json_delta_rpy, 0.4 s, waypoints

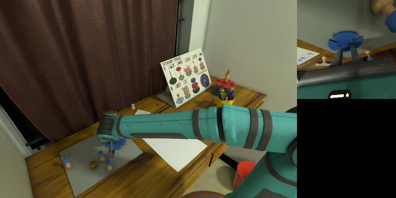R 591 56 28, 43 -31 -85, 59 81 0, 25. Camera 119 359 617, 52 -64 -56, -79 -61 -4

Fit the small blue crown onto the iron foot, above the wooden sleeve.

{"arm": {"position": {"x": -2.0, "y": -6.0, "z": 18.1}, "rotation": {"roll": 0.1, "pitch": -0.1, "yaw": 0.0}, "grip": 0.00}}
